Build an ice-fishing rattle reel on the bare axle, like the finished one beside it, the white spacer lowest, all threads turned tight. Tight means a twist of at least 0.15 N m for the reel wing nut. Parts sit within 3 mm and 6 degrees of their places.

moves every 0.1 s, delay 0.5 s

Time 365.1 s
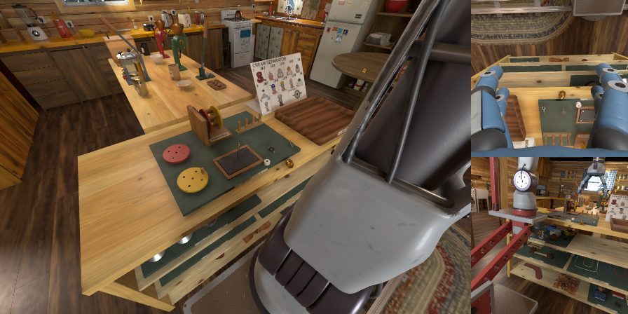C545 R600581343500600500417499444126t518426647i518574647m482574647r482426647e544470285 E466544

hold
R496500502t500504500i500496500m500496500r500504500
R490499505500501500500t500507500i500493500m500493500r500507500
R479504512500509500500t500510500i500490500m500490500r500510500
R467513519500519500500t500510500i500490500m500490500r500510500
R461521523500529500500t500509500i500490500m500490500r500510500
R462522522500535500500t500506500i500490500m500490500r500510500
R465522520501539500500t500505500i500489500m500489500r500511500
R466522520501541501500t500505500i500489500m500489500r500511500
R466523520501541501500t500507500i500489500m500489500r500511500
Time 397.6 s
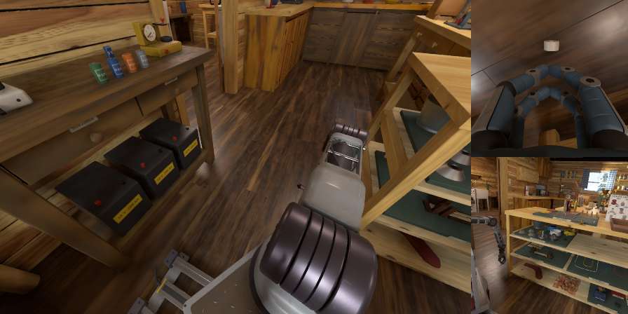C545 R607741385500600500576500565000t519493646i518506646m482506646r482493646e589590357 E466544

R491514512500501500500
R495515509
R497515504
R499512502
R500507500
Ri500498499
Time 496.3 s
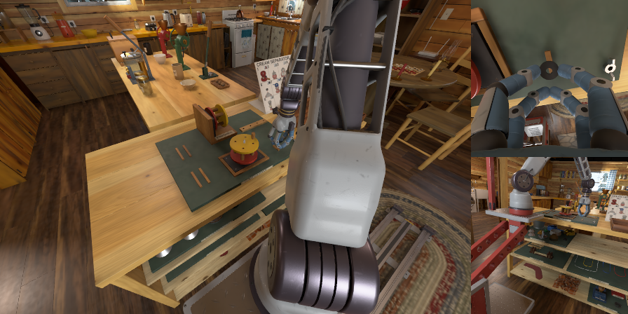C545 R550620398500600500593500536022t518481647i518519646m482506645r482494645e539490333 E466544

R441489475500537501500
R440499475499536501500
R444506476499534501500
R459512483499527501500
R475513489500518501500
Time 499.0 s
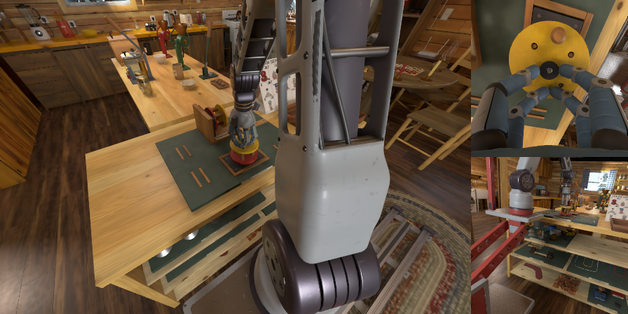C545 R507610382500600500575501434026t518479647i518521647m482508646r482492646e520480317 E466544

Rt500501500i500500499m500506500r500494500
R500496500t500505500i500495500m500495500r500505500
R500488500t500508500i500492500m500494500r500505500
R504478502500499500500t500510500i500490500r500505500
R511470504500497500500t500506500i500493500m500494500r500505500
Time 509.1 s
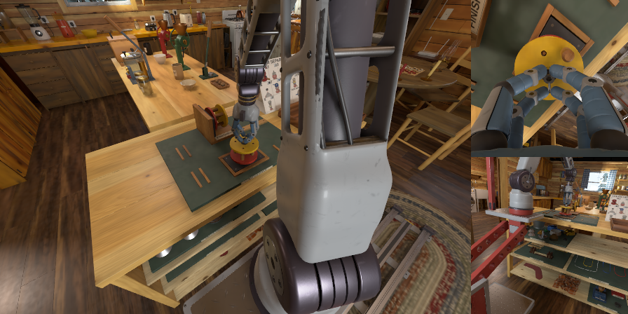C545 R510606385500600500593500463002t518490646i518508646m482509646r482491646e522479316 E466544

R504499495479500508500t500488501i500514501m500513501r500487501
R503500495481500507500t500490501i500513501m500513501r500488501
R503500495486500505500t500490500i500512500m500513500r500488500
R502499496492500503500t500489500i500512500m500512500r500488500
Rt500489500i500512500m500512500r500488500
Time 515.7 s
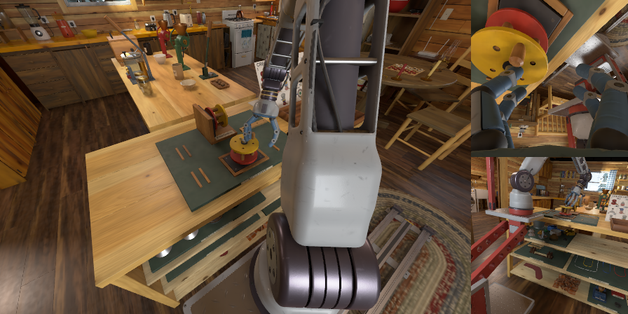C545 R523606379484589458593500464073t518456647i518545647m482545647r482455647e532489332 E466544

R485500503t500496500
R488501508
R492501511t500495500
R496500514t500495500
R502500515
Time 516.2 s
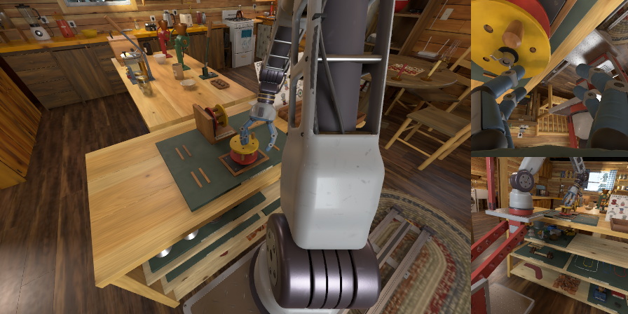C545 R519606373484589458593500464071t518458647i518545647m482545647r482455647e529486329 E466544

R508500514t500497500
R512500512
R514501508
R516501503t500501500
R516500498t500502500
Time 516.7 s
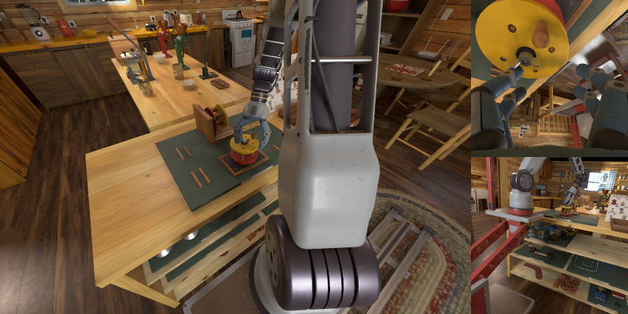C545 R514606378484589458593500464075t518454647i518545647m482545647r482455647e527489333 E466544

R513500493t500504500
R508500489t500505500
R503500486
R498500485t500505500
R493500486t500505500
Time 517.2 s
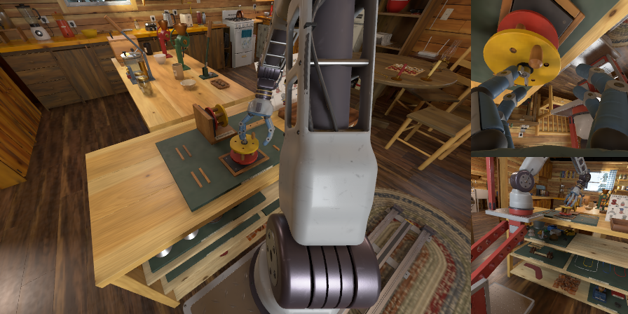C545 R521606382484589458593500464079t518450647i518545647m482545647r482455647e531490335 E466544

R490500488
R489500492
R492498495
R495494499t500498500
R498487501502494503500t500504500i500496500m500497500r500503500
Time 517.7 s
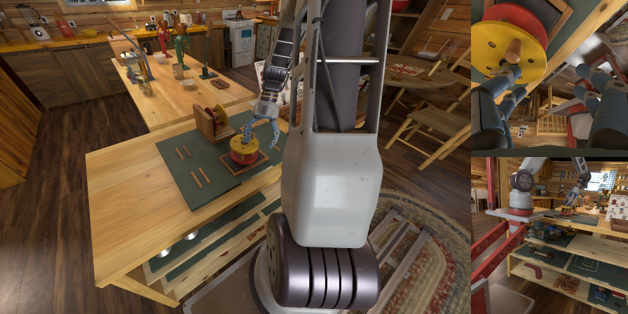C545 R523606376484589458593500464074t518455647i518545647m482545647r482455647e531487331 E466544

R498482503506483507500t500507500i500493500m500493500r500507500
R497482505510469511500t500510500i500490500m500490500r500510500
R495488507513458514500t500510500i500489500m500489500r500511500
R494493508514452516500t500511500i500488500m500489500r500512500
R494495507514449516500t500511500i500488500m500488500r500512500
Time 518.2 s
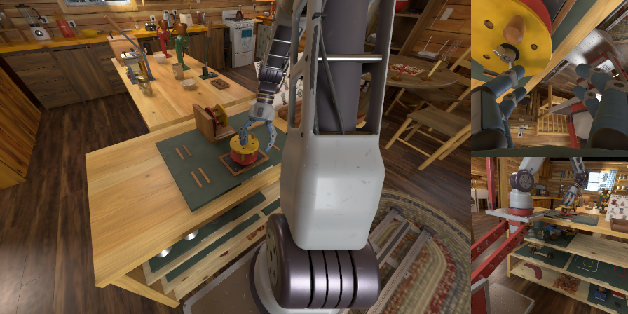C545 R519604373484589458593500464071t519458646i518545647m482545647r482455647e529486328 E466544

R494497507514448514500t500511500i500488500m500488500r500512500
R495498508514448512500t500510500i500488500m500488500r500512500
R495498508513447511500t500505500i500493500m500493500r500507500
R494499508512447510500t500504500i500495500m500494500r500506500
R494500507511447509500t500502499i500497499m500497499r500503499
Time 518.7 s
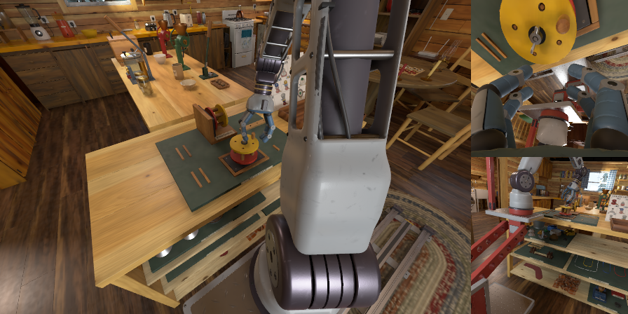C545 R517598376487593467593523528042t519473647i518531647m482531647r482469647e528482322 E466544

R495501508511446507500t500506498i500491497m500491497r500509497
R495503508511446506500t500501500i500498500m500498500r500502500
R494504507510446504500t500502500i500496499m500495499r500504499
R494504507510445503500t500497501i500502501m500502501r500498501
R494504508509445501500
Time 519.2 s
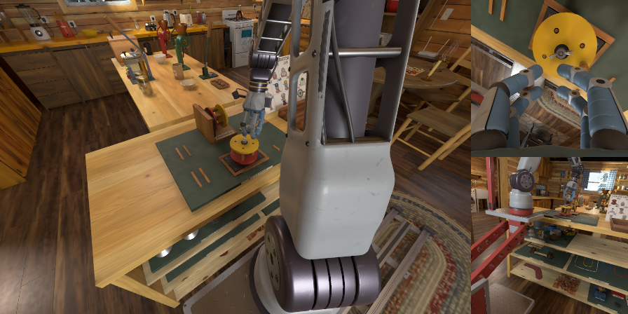C545 R514597381492598479528522594017t519484647i518518647m482518647r482482647e525480317 E466544

R495504507508450500500i500502501r500498501
R496504506507458499500
R497502504505471499500
R498501502502486499500
R500500500500496500500
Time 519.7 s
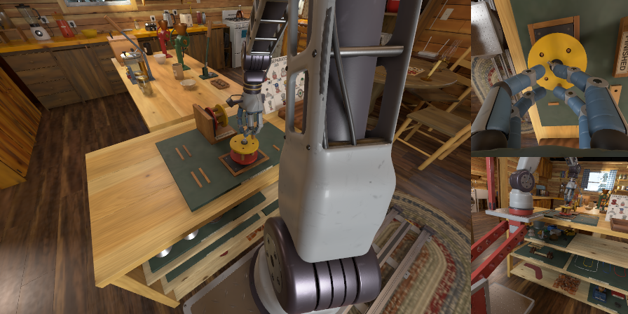C545 R512599385497600493438504578011t519486646i518513646m482513646r482487646e523479315 E466544

hold
hold
R499504497500497500500
R498509494500493500500
R497513494500491500500
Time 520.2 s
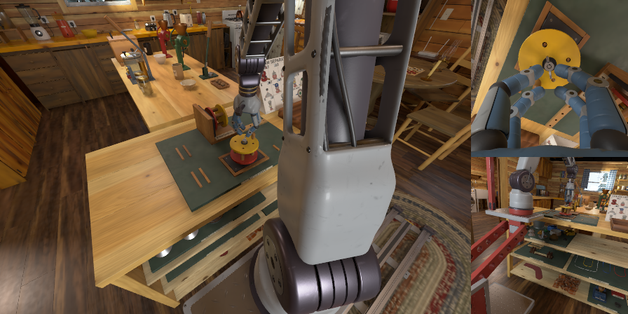C545 R510600387500600500407500536014t519485646i518515646m482515646r482485646e522478314 E466544

R498514496500491500500t500501500i500499500m500499500r500501500
R499514498500494500500t500504500i500496500m500496500r500505500
R500512499
R500507499t500504500i500495500m500496500r500505500
R500502500500502500500t500504500i500495500m500496500r500505500
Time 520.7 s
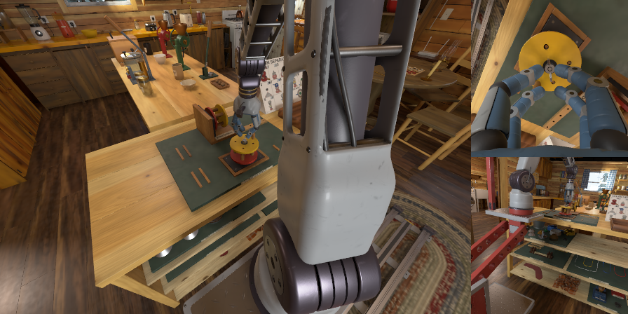C545 R510603386500600500405500530014t519485646i518515646m482515646r482485646e522479315 E466544

R500500500500512500500t500504500i500495500m500496500r500505500
R500500500500525500500t500504500i500495500m500495500r500505500
R500500500500539500500t500504498i500494497m500494497r500506497
R500500500500548500500t500513494i500481490m500480490r500518490
R500501500500553501500t500521488i500470481m500469481r500529481
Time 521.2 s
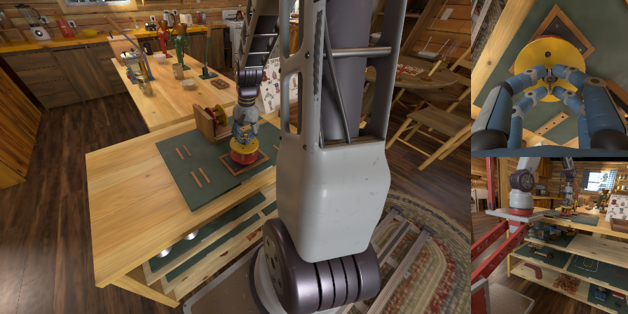C545 R510608385500600500403500523005t519489646i518510646m482511646r482490647e521480317 E466544

R500500500500554501500t500523486i500468479m500466478r500532479
R500499500500554500500r500531479
R500499500500554500500
R501499500500554500500
R501499500500554501500t500521487r500530480
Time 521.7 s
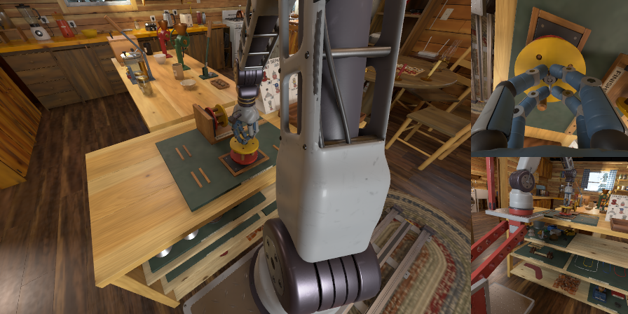C545 R510608385500600500431500573000t519492646i518507646m482509646r482494646e521480317 E466544

R501499500500553500500
R501499500500554500500
R501499500500554500500
R501499500500554501500
R501499499500554501500
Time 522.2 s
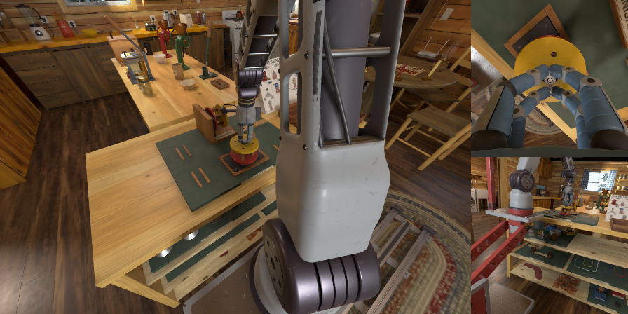C545 R509608385500600500518500598000t519493646i518507646m482508646r482495646e521480318 E466544

R500499499500553500500
R500499499500546500500i500471481m500467479
R500499499500536500500
R500499499500522500500r500528481
hold
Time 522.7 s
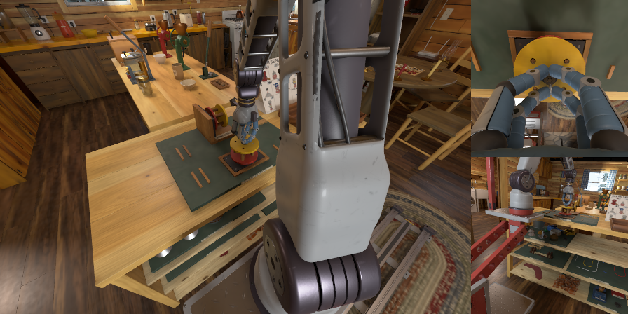C545 R510608385500600500590500545000t518492646i518506646m482508646r482495645e521480318 E466544

hold
Rt500524486i500473482m500466478r500527483
hold
R500499499500500500500t500513494i500486492m500481491r500514492
R500499499500498500500t501500500i500499500m500499500r500501500
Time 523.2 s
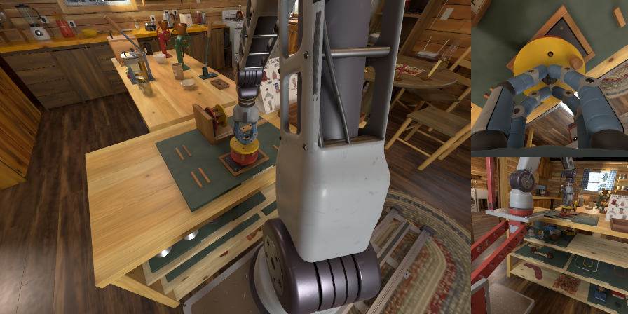C545 R510608385500600500599500486000t518491646i518504645m482510646r482496645e521480318 E466544

R500499499500496500500t500499500i500501500m500500501r500499500
R500499499500496500500m500501500
R500497499500497500500t500500499i500500499r500500499
R500494499t500499499i500500499r500500499
R500488500t500496500i500503499m500504499r500497499
R500482500t500496500i500504499r500496499
R500475499i500506501m500503500r500494501
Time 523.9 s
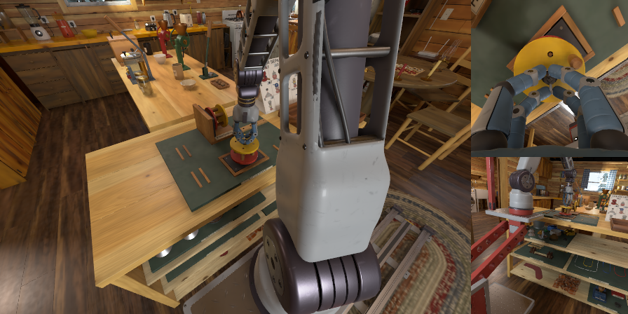C545 R510608385500600500599500489002t518489647i518507646m482512647r482494646e521480317 E466544

R500468498t500495500i500509501m500504500r500491501
R499462495t500492500i500511501m500507500r500489501
R499457491t500490500i500512501m500510500r500487501
R499459487t500489501i500512501m500512501r500487501
R499464486t500489500i500512500m500512500r500488500
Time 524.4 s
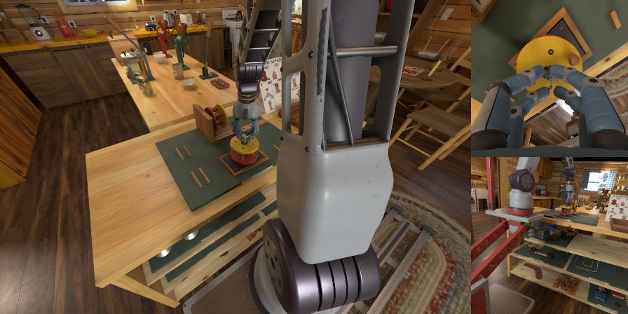C545 R510602385500600500600500491009t518485646i518510645m482515646r482491645e522478313 E466544

R499473488t500489500i500512500m500512500r500488500
R499482491t500491500i500511500m500510500r500489500
R499491495
Rt500498500r500496500
R500499499
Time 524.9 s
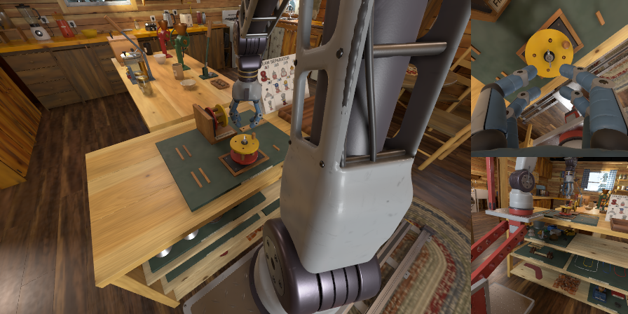C545 R509583381500600500600500491037t518472647i518525647m482526647r482474647e524473299 E466544

hold
hold
hold
hold
hold
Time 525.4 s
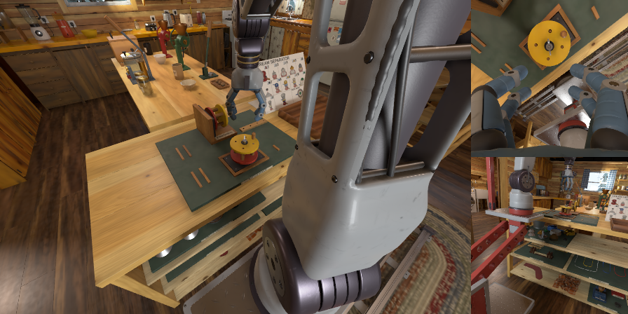C545 R509576378500600500600500491060t518462647i518537647m482538647r482462647e525471294 E466544

hold
hold
hold
hold
hold
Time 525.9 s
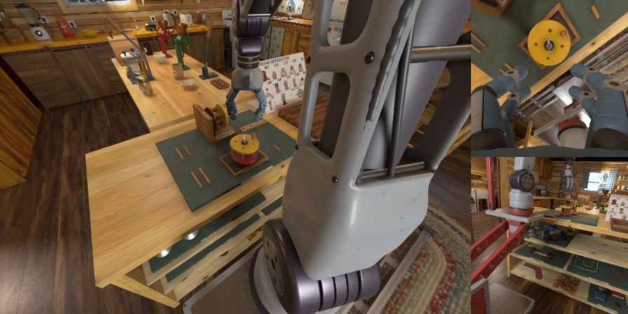C545 R509576377500600500600500491060t518462647i518538647m482538647r482462647e525471294 E466544

hold
hold
hold
hold
hold
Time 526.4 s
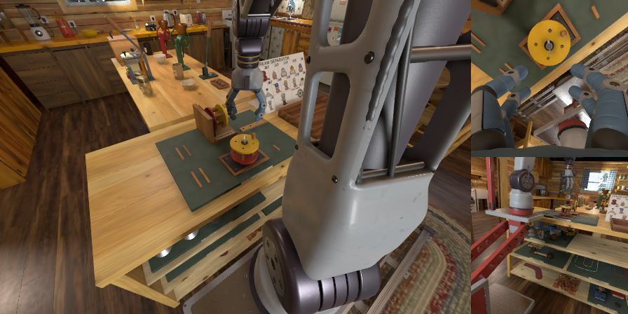C545 R509576377500600500600500491060t518462647i518538647m482538647r482462647e525471294 E466544

done
